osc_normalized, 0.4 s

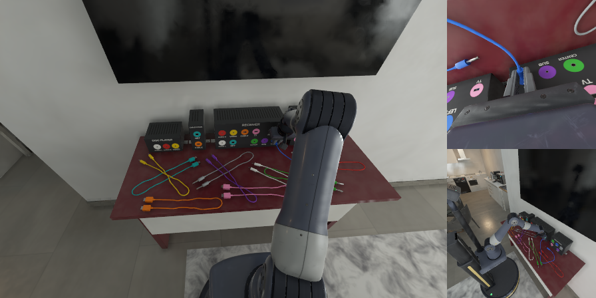R 648 -184 53, 38 -1 -92, 2 100 0, 12. Base. Head -6 46. Camera 19 145 676, 70 -7 -72, -10 -100 0

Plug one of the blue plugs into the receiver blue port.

[-0.055, 0.002, -0.007, 0.000, 0.000, 0.000, 1.00, 0.004, 0.000, 0.001, 0.000, 0.000]
